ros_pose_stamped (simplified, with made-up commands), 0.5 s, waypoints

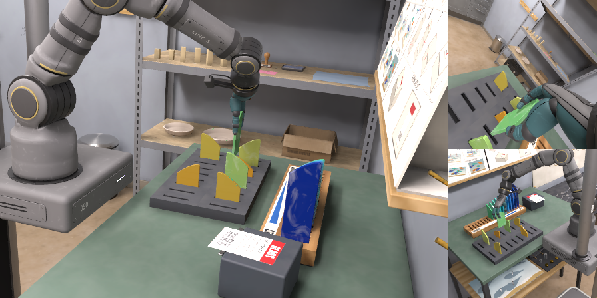R 401 277 163, 0 0 -100, -18 98 0, 41, tips 13 12 104, 18 56 104, 3 74 106. Base. Camera 652 -805 498, -23 91 -34, 96 27 8
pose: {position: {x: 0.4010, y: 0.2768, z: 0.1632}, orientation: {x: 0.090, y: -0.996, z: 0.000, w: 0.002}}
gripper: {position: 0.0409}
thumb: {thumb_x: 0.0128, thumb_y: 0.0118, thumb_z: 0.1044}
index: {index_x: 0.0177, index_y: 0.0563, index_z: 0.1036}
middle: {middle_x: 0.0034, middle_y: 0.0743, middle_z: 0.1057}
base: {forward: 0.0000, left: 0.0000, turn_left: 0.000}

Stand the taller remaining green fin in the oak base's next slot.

pose: {position: {x: 0.4489, y: 0.2775, z: 0.1609}, orientation: {x: -0.204, y: -0.979, z: -0.002, w: -0.003}}
gripper: {position: 0.0261}
thumb: {thumb_x: 0.0118, thumb_y: 0.0265, thumb_z: 0.1019}
index: {index_x: 0.0177, index_y: 0.0561, index_z: 0.1036}
middle: {middle_x: 0.0040, middle_y: 0.0595, middle_z: 0.1035}
base: {forward: 0.0001, left: 0.0000, turn_left: 0.000}
